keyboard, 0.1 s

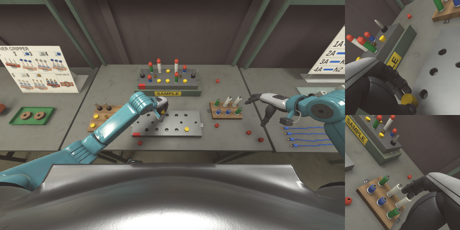R 367 434 264, 0 100 0, -20 0 98, 96, tips 15 -12 123, 23 106 124, 6 106 125. L -57 549 340, -1 100 0, -47 0 -88, 17, tips 15 -30 124, 24 -62 125, 6 -62 125. Base. Head 0 60. Camera 636, 0 87 50, 100 0 0

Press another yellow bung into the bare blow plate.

L> d6 f5 w2 e1 x15 thumb 0 -1 0
